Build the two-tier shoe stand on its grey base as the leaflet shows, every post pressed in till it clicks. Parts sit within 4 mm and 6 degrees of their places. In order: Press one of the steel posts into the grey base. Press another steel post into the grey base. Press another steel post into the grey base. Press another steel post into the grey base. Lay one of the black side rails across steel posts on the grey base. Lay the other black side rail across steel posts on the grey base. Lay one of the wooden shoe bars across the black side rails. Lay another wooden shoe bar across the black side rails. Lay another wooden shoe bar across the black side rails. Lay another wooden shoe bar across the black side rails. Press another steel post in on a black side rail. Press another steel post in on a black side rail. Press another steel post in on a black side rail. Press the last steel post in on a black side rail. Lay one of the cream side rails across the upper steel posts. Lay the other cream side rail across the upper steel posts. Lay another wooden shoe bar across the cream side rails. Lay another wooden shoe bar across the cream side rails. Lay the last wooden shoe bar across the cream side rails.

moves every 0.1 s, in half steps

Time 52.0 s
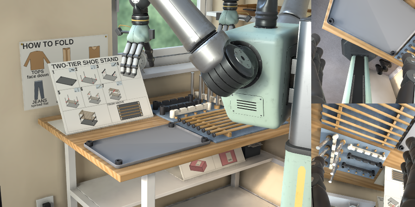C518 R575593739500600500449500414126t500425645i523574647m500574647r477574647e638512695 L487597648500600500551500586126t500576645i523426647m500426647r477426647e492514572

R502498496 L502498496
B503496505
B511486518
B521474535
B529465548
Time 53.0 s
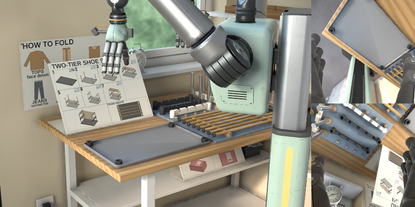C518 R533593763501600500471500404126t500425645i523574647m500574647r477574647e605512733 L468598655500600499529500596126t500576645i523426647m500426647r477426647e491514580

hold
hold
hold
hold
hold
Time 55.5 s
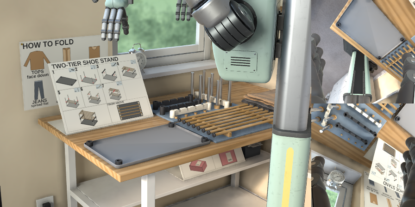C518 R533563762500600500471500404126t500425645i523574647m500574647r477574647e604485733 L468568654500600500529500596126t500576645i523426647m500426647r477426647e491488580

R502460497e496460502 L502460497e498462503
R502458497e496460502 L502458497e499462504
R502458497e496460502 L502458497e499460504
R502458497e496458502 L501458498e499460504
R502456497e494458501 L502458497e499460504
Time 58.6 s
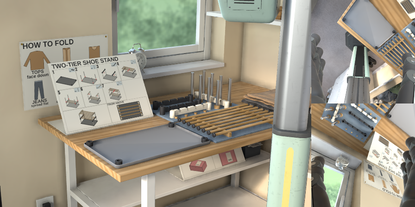C518 R533521762500600500471500404126t500425645i523574647m500574647r477574647e604441734 L468526654500600500529500596126t500576645i523426647m500426647r477426647e491443580

hold
hold
hold
hold
R509480489492500505500 L499508478500494500500
R518468483485500510500t500504500i500496500m500496500r500496500 L493520458500486500500
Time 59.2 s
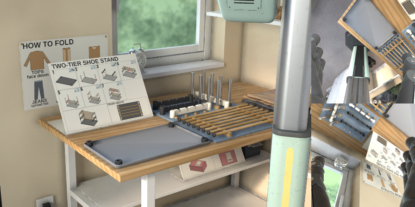C518 R534519761498600496471496404126t500425645i523574647m500574647r477574647e605441734 L467528651500600500526500596126t500576645i523426647m500426647r477426647e490443579

R532484475485496510500t500507500i500493500m500493500r500493500 L487534432500478500500
R542518469490490505500t500510500i500490500m500490500r500490500 L484544411500472500500
R539558470497484498500t500510500i500489500m500489500r500489500 L483550401500468500500
R531590479502482492500t500509500i500489500m500489500r500489500 L481552400500466500500
R518604490503488490500t500507500i500489500m500489500r500489500 L478552405501464498500
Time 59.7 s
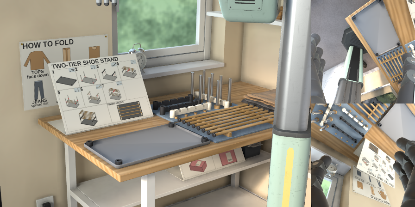C518 R543532755498600491482491402103t500438646i523558647m500558647r477558647e615449737 L462540628500600500498500600126t500576645i523426647m500426647r477426647e482451559

R505608496501494491500t500506499i500489499m500489499r500489499 L478552405502464497500e488534418
R489608503492504493500t500506499i500489499m500489499r500489499 L479552403502462497500
R476604504486512496500t500507500i500489500m500489500r500489500 L481550404502460497500
R469602498478518501500t500508499i500489500m500489500r500489500 L482550403503458495500
R465600488471520506500t500509499i500489500m500489500r500489500 L483550401504458493500
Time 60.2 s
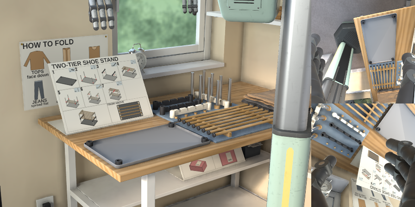C518 R537562756501597478473479406078t500447645i523542646m500542646r477542646e606463752 L456554603504600504462498592126t500576645i523426647m500426647r477426647e481462535

R465598477465522512500t500510500i500488500m500488500r500488500 L483552401504456493500
R466596468461522514500t500510500i500488500m500488500r500488500 L482552403505452491500e521550422
R466594463457522516500t500510500i500495500m500495500r500495500 L480550402508450491500e529552421
R468594460456522518500t500510500i500495500m500495500r500495500 L482548403511448490500e534556425
R472596457455526520500t500510500 L482550405510446487500
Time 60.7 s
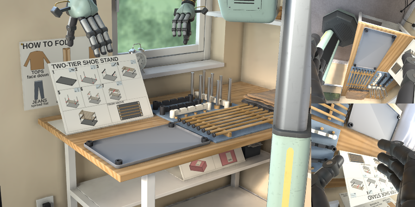C518 R527588746480580444461441429054t500460645i523531647m500531647r477531647e605490762 L450568577509598515424497565126t500576645i523426647m500426647r477426647e488477512

R478592459453530521500t500511500 L483546413510450487500
R492584467452534522500t500507499i500496499m500496499r500496499 L488534434508462491500
R507578476454536522500t500501500i500499500m500499500r500499500 L494522456506474494500
R520564486461536518500t500501500 L498508480504486498500
R526552492465536516500t500504499i500499500m500499500r500499500
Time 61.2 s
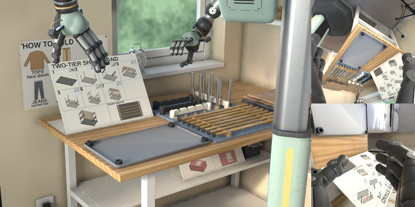C518 R526608739448547429459413472044t500466645i523528646m500528646r477528646e606506763 L447575564511596524409500542126t500576645i523426647m500426647r477426647e495487501

R528546496466536514500t500501500i500501500m500501500r500501500
R532540498466536514500
R535534500468536514500t500501500
R544534501466540514500e527610467
R552536503461546514500t500501500
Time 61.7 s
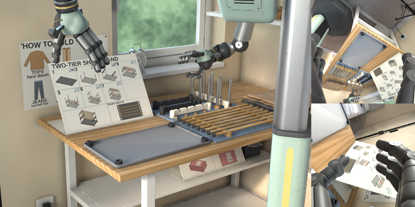C518 R534619739422518441468406514043t500469644i523529646m500529646r477529646e608528759 L447575565511597524409500542126t500576645i523426647m500426647r477426647e495487501

R562538505460550513500
R564532506458552515500e584626396
R567530510458554515500e598612372
R571528515462554512500e594590360
R569528518461554511500e579574354
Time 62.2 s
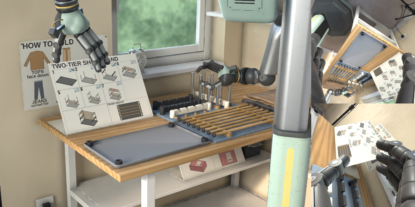C518 R551627742402493481495417556043t500469644i523529646m500529646r477529646e629559731 L447575565511597524410500543126t500576645i523426647m500426647r477426647e494487501

R566528519461554511500e554564360 L499500497
R563528519461554514500
R558528521461552514500
R553530520460552516500
R548530522460552516500
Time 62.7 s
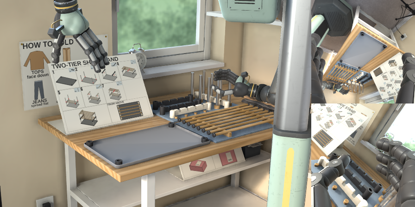C518 R567636748407483532536445575043t500469644i523529646m500529646r477529646e636573697 L446575565511597524410500543126t500576645i523426647m500426647r477426647e494487501

R543530521460552516500
R539530524462550517500
R537530524461550518500
R531532526461550518500
R528532526463550520500
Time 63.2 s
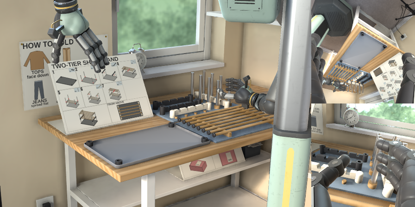C518 R577644755435490575575480563043t500469644i523529646m500529646r477529646e633578678 L446575564511597524410500543126t500576645i523426647m500426647r477426647e494487501

R522530525465546519500
R517524522472538516500e491504476
R513518517479528511500e494504487
R507510511488516504500e495502492
R504504505495506501500
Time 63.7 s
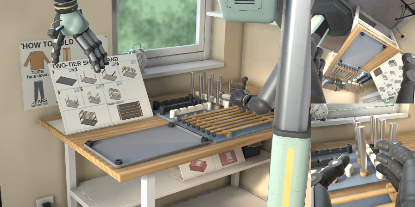C518 R580649759457500590590499543043t500469644i523529646m500529646r477529646e630579672 L446575564511597524410500543126t500576645i523426647m500426647r477426647e494487501

hold
hold
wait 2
L503498502
R503498502 L505496503
hold
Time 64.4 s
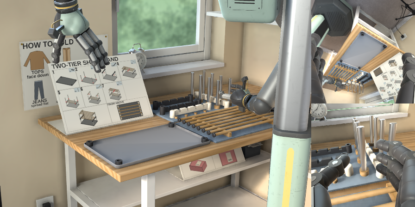C518 R581649759457501590590499543043t500469644i523529646m500529646r477529646e631579672 L447575565511597524410500543126t500576645i523426647m500426647r477426647e494487501

R503500502
hold
hold
R487502525t500501500i500499500m500499500r500499500
R476502548501500503500t500504500i500496500m500496500r500496500
R470502557
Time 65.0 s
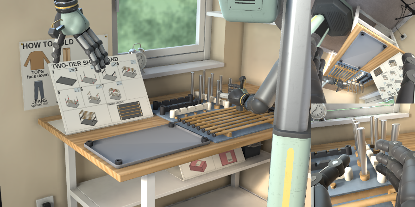C518 R578650764457500590590500543041t500470644i523528646m500528646r477528646e628580675 L447575564511597524410500543126t500576645i523426647m500426647r477426647e494487501

R475502553t500504500i500496500m500496500r500496500
R480502541t500504500i500496500m500496500r500496500
R489500531t500504500i500496500m500496500r500496500
R495500516500500500500t500504500i500496500m500496500r500496500
Rt500504500i500496500m500496500r500496500
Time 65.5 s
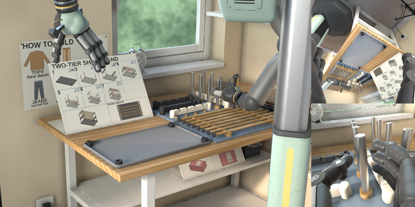C518 R573650774457499590590500543029t500475644i523522646m500522646r477522646e625583680 L447575565511597524410500543126t500576645i523426647m500426647r477426647e494487501

Rt500504500i500496500m500496500r500496500
Ri500496500m500496500r500496500
Rt500504500i500496500m500496500r500496500
Ri500496500m500496500r500496500
Rt500504500i500496500m500496500r500496500
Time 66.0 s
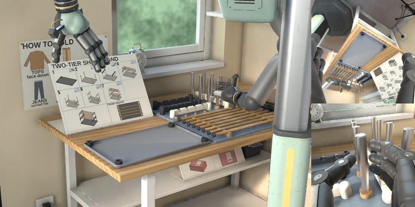C518 R573650774457500590590500543019t500480644i523517646m500517646r477517646e625583680 L447575565511597524410500543126t500576645i523426647m500426647r477426647e494487501

Ri500496500m500496500r500496500
Rt500504500i500496500m500496500r500496500
Ri500496500m500496500r500496500
R502496501t500499500i500496500m500496500r500501500
R502480501t500505498i500498499m500498499r500498499
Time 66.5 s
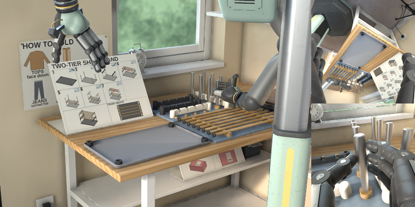C518 R573650774457500590590500543013t500482645i523512647m500513647r477513647e625582680 L447575565511597524410500543126t500576645i523426647m500426647r477426647e494487501

R500460500t500517493i500493497m500492497r500492497
R495442492500494500500t500528485i500488494m500487494r500485494e558464509
R485432482500488500500t500530483i500485493m500484493r500484493e565456516
R462444463500482500500t500529484i500484493r500483493
R439462442500478500500t500528485m500483493
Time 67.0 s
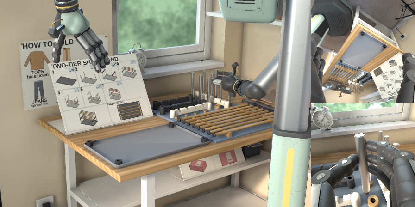C518 R568636770451500587587500549010t500485643i523512646m500512646r477513646e639573682 L447575565511597524410500543126t500576645i523426647m500426647r477426647e494487501

R426478432502476501500
R426490432502476501500m500483492
R423496430502478501500e495504509
R425500431500478500500
R426502432499478502500
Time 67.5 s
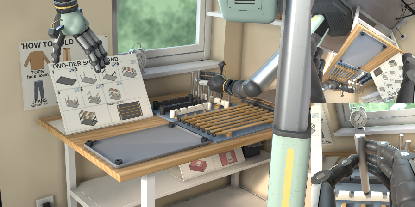C518 R547633751434500575575499566009t500485643i523512646m500512646r477512646e639573683 L447575565511597524410500543126t500576645i523426647m500426647r477426647e494487501

R427504431499480502500
R425506431500480500500
R425506431500480500500
R425504431500480500500e474518512
R426504430500478500500
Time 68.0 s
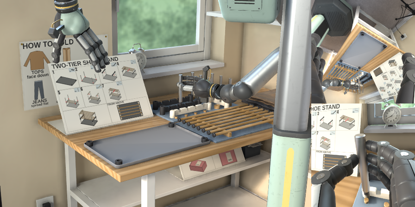C518 R526635732421500562562500579009t500485643i523512646m500512646r477512646e633577684 L447575565511597524410500543126t500576645i523426647m500426647r477426647e494487501

R425504431500478500500
R425506431500480500500
R425506431500480500500
R425504431500480500500
R426504432500480500500
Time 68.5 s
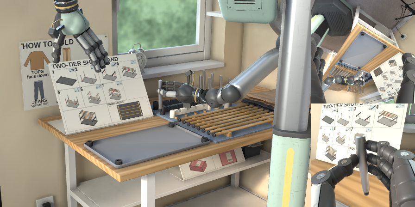C518 R504636713411500546546499589009t500485643i523512646m500512646r477512646e624583685 L447575565511597524410500543126t500576645i523426647m500426647r477426647e494487501

R425504431500478500500e453520512
R424504433500478500500e451520512
R425504434498480499500e448520506
R426504432498480499500e445518502
R426504432500480500500e443516501
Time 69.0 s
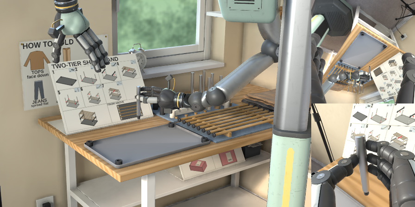C518 R483638694404500529529499596009t500485643i523512646m500512646r477512646e610588686 L447575565511597524410500543126t500576645i523426647m500426647r477426647e494487501

R424504433500480500500
R424504433500480500500
R425504431498478499500t500527486
R425504431498478499500
R425506434500480500500
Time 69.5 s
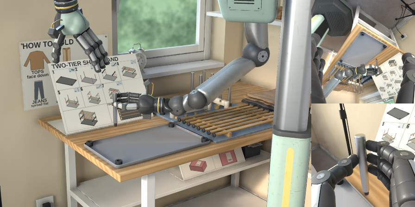C518 R461639675401500510510500599009t500485643i523512646m500512646r477512646e593592684 L447575564511597524410500543126t500576645i523426647m500426647r477426647e494487501

R426508432500480500500
R428508433500480500500
R435510442501480498500
R453512458499484497500
R472512476498488499500
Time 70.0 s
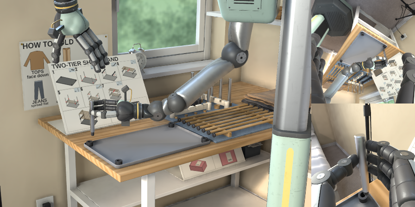C518 R443643659400500494494499600009t500485643i523512646m500512646r477512646e573592680 L447575564511597524409500543126t500576645i523426647m500426647r477426647e495487501

R490508489
hold
hold
hold
R501500503
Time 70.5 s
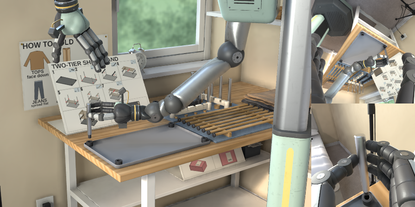C518 R441644657400500491491500600009t500485643i523512646m500512646r477512646e570592679 L447575564511597524410500543126t500576645i523426647m500426647r477426647e495487501

R502514504
R502528504499500502500
R502536504
R502534501
R503524502
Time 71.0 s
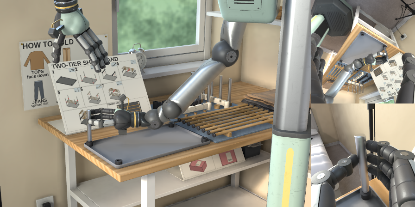C518 R441651657400499491491500600009t500485644i523512646m500512646r477512646e564590676 L447575564511597524410500543126t500576645i523426647m500426647r477426647e495487501

R503516502
R506518501499500497500
hold
R505516503t500526486i500483492m500483492
R506516501500500496500t500528484i500484493m500484493r500484493
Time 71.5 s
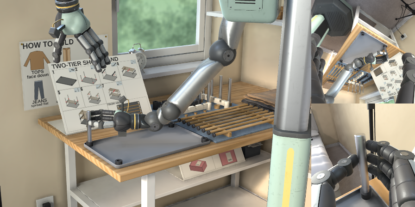C518 R441651657400498491491501600009t500485644i523512646m500512646r477512646e561590674 L447575565511597524410500543126t500576645i523426647m500426647r477426647e494487501

hold
R508516502
R508516502500500496500
hold
hold
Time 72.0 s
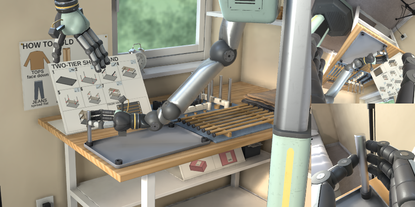C518 R441651657400498491491500600009t500485643i523512646m500512646r477512646e562590675 L447575564511597524410500543126t500576645i523426647m500426647r477426647e494487501

R508506502t500522489i500488495m500488495r500488495
R508500502t500508497i500496498m500496498r500496498
R505498503t500499500i500501500m500501500r500501500
hold
Rt500499500i500501500
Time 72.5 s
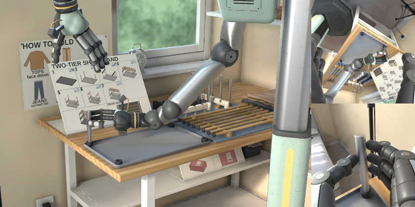C518 R441651657400500491491501600013t500483644i523513646m500514647r477514646e564591676 L446575564511597524409500543126t500576645i523426647m500426647r477426647e495487501

R508498502m500501500r500501500
R524498503t500498500i500503500m500503500r500503500
R541494506t500493500i500508500m500509500r500509500
R555490514500504500500t500489501i500512500m500512500r500511500
R563486524500510500500
